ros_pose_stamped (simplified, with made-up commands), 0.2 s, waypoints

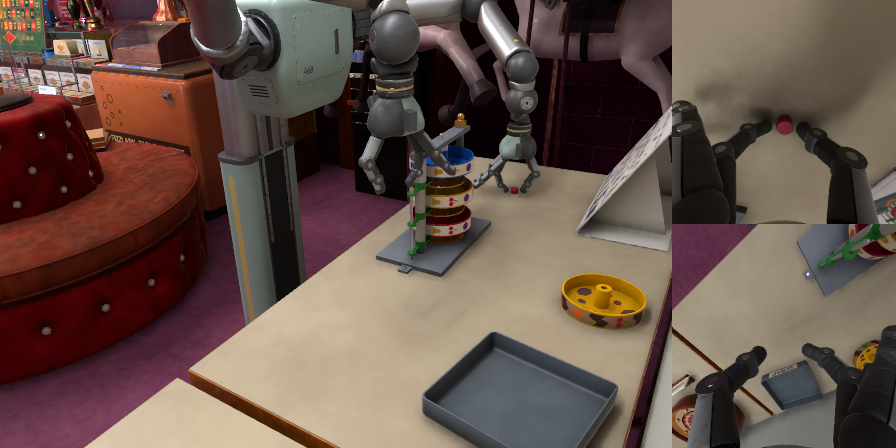R 513 -317 1047, -1 0 -100, 51 86 -1, 41, tips 0 -30 145, 23 102 129, 0 29 147, -23 98 133. L 534 293 819, 1 -1 -100, 94 34 1, 28, tips 0 24 145, 23 -98 133, 0 -22 146, -23 -101 130. Base. Camera 942 -1075 1385, -54 73 -43, 82 57 -6
right_pose: {position: {x: 0.5126, y: -0.3171, z: 1.0470}, orientation: {x: -0.266, y: -0.964, z: 0.002, w: 0.004}}
right_gripper: {position: 0.0408}
right_thumb: {thumb_x: 0.0000, thumb_y: -0.0298, thumb_z: 0.1450}
right_index: {index_x: 0.0230, index_y: 0.1024, index_z: 0.1293}
right_middle: {middle_x: 0.0000, middle_y: 0.0287, middle_z: 0.1467}
right_ring: {ring_x: -0.0230, ring_y: 0.0982, ring_z: 0.1330}
left_pose: {position: {x: 0.5341, y: 0.2927, z: 0.8189}, orientation: {x: 0.572, y: 0.820, z: -0.001, w: 0.007}}
left_gripper: {position: 0.0277}
left_thumb: {thumb_x: 0.0000, thumb_y: 0.0237, thumb_z: 0.1446}
left_index: {index_x: 0.0230, index_y: -0.0982, index_z: 0.1330}
left_middle: {middle_x: 0.0000, middle_y: -0.0217, middle_z: 0.1464}
left_ring: {ring_x: -0.0230, ring_y: -0.1013, ring_z: 0.1304}
base: {forward: 0.0000, left: 0.0000, turn_left: 0.000}

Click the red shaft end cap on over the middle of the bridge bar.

right_pose: {position: {x: 0.5125, y: -0.3171, z: 1.0471}, orientation: {x: -0.266, y: -0.964, z: 0.002, w: 0.004}}
right_gripper: {position: 0.0410}
right_thumb: {thumb_x: 0.0000, thumb_y: -0.0299, thumb_z: 0.1442}
right_index: {index_x: 0.0230, index_y: 0.1023, index_z: 0.1294}
right_middle: {middle_x: 0.0000, middle_y: 0.0291, middle_z: 0.1462}
right_ring: {ring_x: -0.0230, ring_y: 0.1019, ring_z: 0.1294}
left_pose: {position: {x: 0.5344, y: 0.2928, z: 0.8190}, orientation: {x: 0.572, y: 0.820, z: -0.001, w: 0.007}}
left_gripper: {position: 0.0197}
left_thumb: {thumb_x: 0.0000, thumb_y: 0.0198, thumb_z: 0.1446}
left_index: {index_x: 0.0230, index_y: -0.1027, index_z: 0.1286}
left_middle: {middle_x: 0.0000, middle_y: -0.0167, middle_z: 0.1464}
left_ring: {ring_x: -0.0230, ring_y: -0.1028, ring_z: 0.1289}
base: {forward: -0.0001, left: 0.0000, turn_left: 0.000}
